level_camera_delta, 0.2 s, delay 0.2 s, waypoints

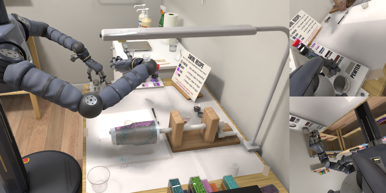R -105 507 1104, -35 -24 90, -75 65 -12, 55, tips 15 11 124, 24 81 126, 6 82 125, -10 41 66, -21 39 59. L -276 767 1305, 0 100 -1, -96 0 27, 56, tips 15 -11 124, 24 -82 125, 6 -82 125, -10 -40 65, -22 -40 58. Base. Camera 811, 2 56 83, 100 -3 0

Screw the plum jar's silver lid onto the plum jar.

R500500499500500500501t500500500i500500500m500499500r500500500l500500500 L500468500501500500501t500500500i500500500m500499500r500500501l501501502 B500500500
